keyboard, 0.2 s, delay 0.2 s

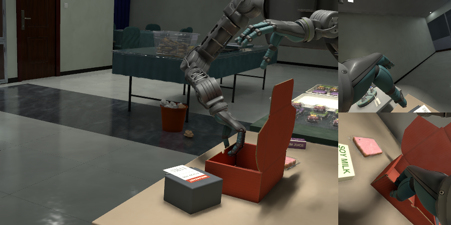R 234 448 1385, -9 98 -20, 91 0 -41, 0, tips 16 39 124, 22 51 126, 5 50 125, -12 49 121. L 229 94 1165, -63 78 -3, 69 57 44, 96, tips 15 12 123, 21 -106 124, 4 -106 125, -13 -107 122. Base. Camera 1312, 1 23 97, 100 -6 0

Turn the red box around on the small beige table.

R> d11 w9 e8
